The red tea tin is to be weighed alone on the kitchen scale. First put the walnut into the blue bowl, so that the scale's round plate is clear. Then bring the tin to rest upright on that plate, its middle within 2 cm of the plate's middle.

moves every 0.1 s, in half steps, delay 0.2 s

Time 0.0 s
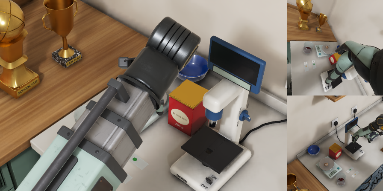C544 R503674432500600500497500600096t515488623i521606624m504606625r487607622e494632387

hold
R498504507500502500500t500503501i500497501m500496500r500496500
R497510515500504500500t500507501i500493501m500493500r500493500
R493524535500510500500t500510501i500490501m500490500r500490500
R490540556500516500500t500511500i500490500m500490500r500490500
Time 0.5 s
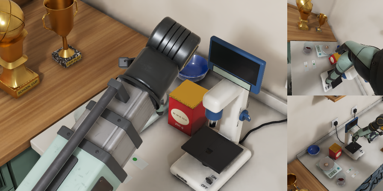C544 R503674433500600500497500600096t515489624i521604625m504604625r488604622e494633387

R485556581500522500500t500510500i500490500m500489500r500490500
R482568596500528500500t500502500i500499500m500499500r500494500
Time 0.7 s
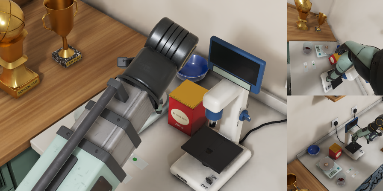C544 R503676435500600500500500600085t515497624i521596626m504597625r488598622e492635390

R480576606502530499500t500512500i500493500m500496500r500494500
R478580610502532499500t500503500i500499500m500498500r500499500
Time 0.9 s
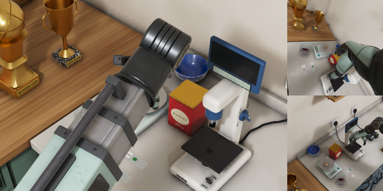C544 R502681442500600500507500600073t515503624i521590626m504591625r488591622e490639397

R478580610502532499500t500503500i500496500m500495500r500498500
R478580610502532499500t500507500i500496500
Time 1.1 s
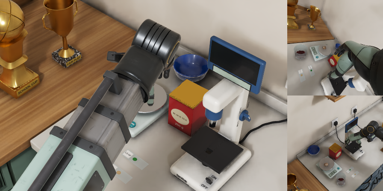C544 R500688451500600500516501599067t515507625i521588626m504591625r488588622e487644405

R478580610502532499500t501520498i500489499m500495499
R479580612502532499500t500501500i500500499m500499500
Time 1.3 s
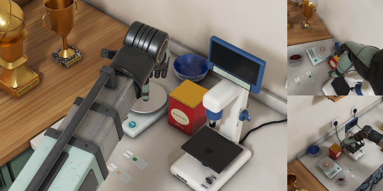C544 R498693458500600500523501597066t515508624i521588626m504589625r488588622e485647409

R479580612502532499500t500491500i500504500
R479580612502532499500
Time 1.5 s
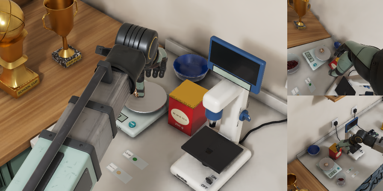C544 R496702470500600500534500594048t516520624i521580625m504585625r488587622e480655422

R477576606500530500500
R479570599500528500500
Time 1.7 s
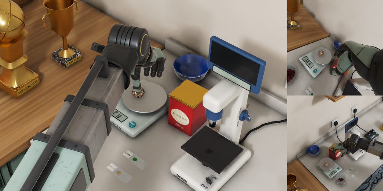C544 R495707477500600500541500591057t515513624i521584625m504586625r488587622e479658427

R482558584502524499500
R489548567502518499500
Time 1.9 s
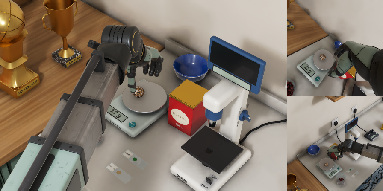C544 R493714486500600499549500587064t515508624i521587625m504586625r488587622e476663437

R492534546503514500500
R495522531
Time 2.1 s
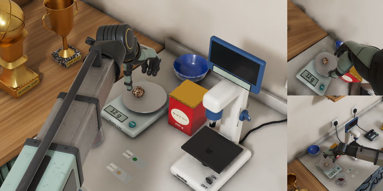C544 R491720495500600500557500582064t515507624i521587625m504587625r488587622e472670448

R496512517500504500500
hold
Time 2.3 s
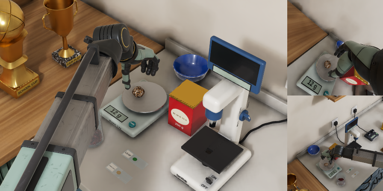C544 R491723499500600500560500580064t515507624i521587625m504587625r488587622e471672451

hold
hold
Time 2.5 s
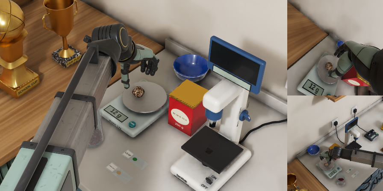C544 R490724501500600500561500579064t515507624i521587625m504587625r488587622e471673452

R503508500t500503500i500498500m500498500r500498500
R506520500t500505500m500499500r500497500
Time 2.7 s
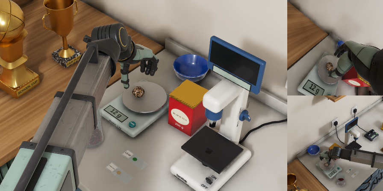C544 R490724501500600500561500579064t515507624i521587625m504587625r488587622e471673452

R507538502t500515499i500492500m500496499r500497500
R507550502t500501500i500499500m500499500
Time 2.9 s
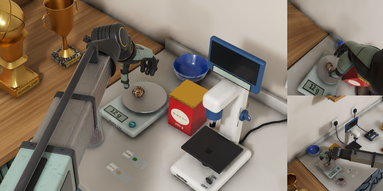C544 R490725501500600500561500579064t515507624i521586625m504586625r488587622e471673452

R504552502i500501500m500499500
R501548502i500502500
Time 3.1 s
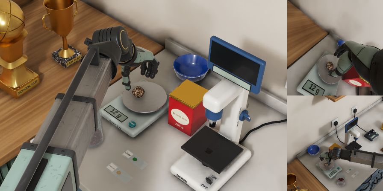C544 R491728501500600500561500579051t515516624i521582625m504584625r488585622e471677453

R500534500
R500524500
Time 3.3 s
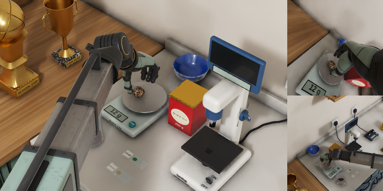C544 R491732501500600500561500579055t515513624i521583625m504584625r488584622e472679453

R500512500
hold
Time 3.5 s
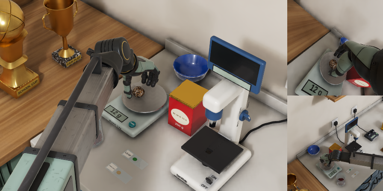C544 R491736501500600500561500579058t515511624i521583625m504584625r488584622e472683453

hold
hold
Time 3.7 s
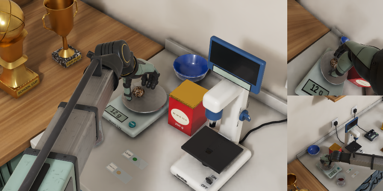C544 R491737501500600500561500579058t515511624i521583625m504584625r488584622e472684453

Rt500504500i500497500m500497500r500497500
Rt500505500i500495500m500495500r500495500
Rt500505500i500495500m500495500r500495500
Rt500504500i500495500m500495500r500495500
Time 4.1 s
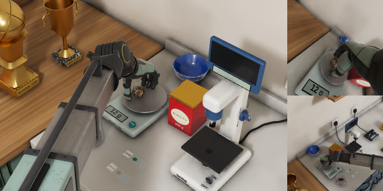C544 R491737501500600500561500579057t515511624i521583625m504583625r488584622e472684453

Rt500504500i500495500m500495500r500495500
Rt500504500i500495500m500495500r500495500
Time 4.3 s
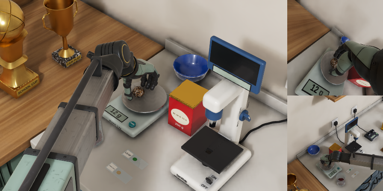C544 R491737501500600500561500579048t515515624i521578625m504579625r488579622e472683453

Rt500504500i500495500m500495500r500495500
Rt500504500i500495500m500495500r500495500
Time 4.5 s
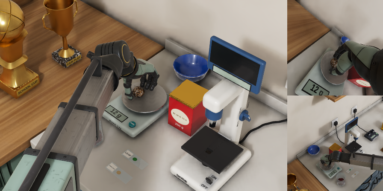C544 R491737501500600500561500579043t515518624i521575625m504576625r488576622e472683453

Rt500504500i500495500m500495500r500495500
Rt500504500i500495500m500495500r500495500
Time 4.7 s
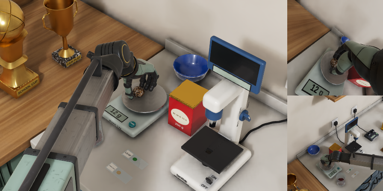C544 R491737501500600500561500579037t515520624i521572625m504573625r488573622e472683453

Rt500504500i500495500m500495500r500495500
Rt499504500i500494500m500495500r500495500
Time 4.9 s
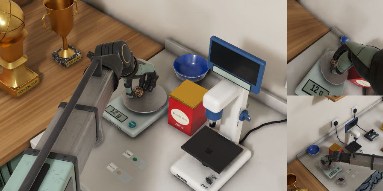C544 R491737501500600500561500579033t515522624i521570625m504570625r488570622e472683453

Rt499505500i500494500m500495500r500495500
Rt500501500i500499500m500499500r500494500
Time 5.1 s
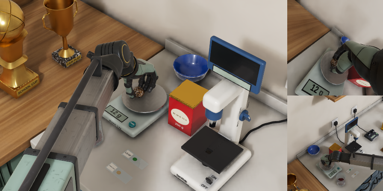C544 R491737501500600500561500579027t516524625i521566626m504566625r488567622e472683453

Rt501507498i500497499m500499499
Rt502513497i500495498m500498499
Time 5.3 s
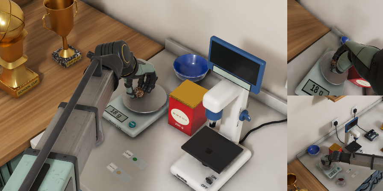C544 R491737501500600500561500579025t515524625i521564626m504565626r488563622e472683453

R500500500t502516496i500492497m500496498
Rt501514496
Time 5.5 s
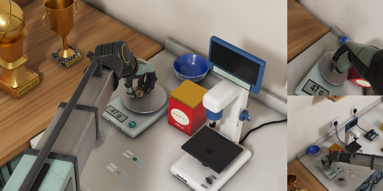C544 R491737501500600500561500579025t515525625i521564626m504565626r488561622e472683453

R500494500i499491498m500494498r500498500
R500482500t501513497i499491498
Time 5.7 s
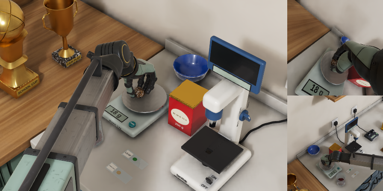C544 R491737501500600500561500579022t515527624i521564625m504566625r488560622e472684453

R507470505r500499500
R517462514500502500500
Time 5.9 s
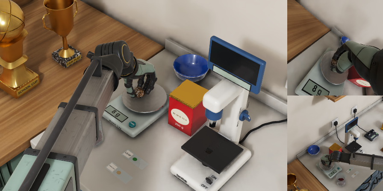C544 R491737501500600500561500579022t515527624i521564626m504565625r488559622e471683453

R539466530500504500500
R562476552
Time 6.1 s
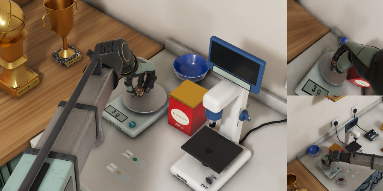C544 R492734501500600500561500579022t515527624i521563626m504565625r488558622e472680453

R585486569500506500500
R600494581500506500500
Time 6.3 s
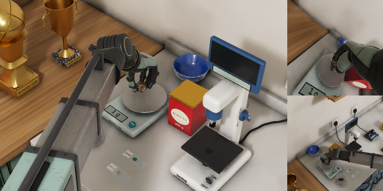C544 R494732503500600500562500579022t515527624i521563626m504565625r488558622e473679455

R604498585500506500500
R606496585500506500500
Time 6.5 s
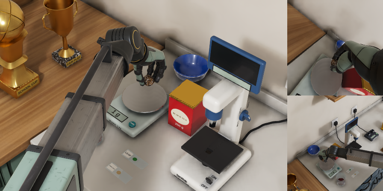C544 R502730510500600500563500577022t515527624i521563626m504565625r488558622e483678464

R604496585500506500500
R600498578502506499500
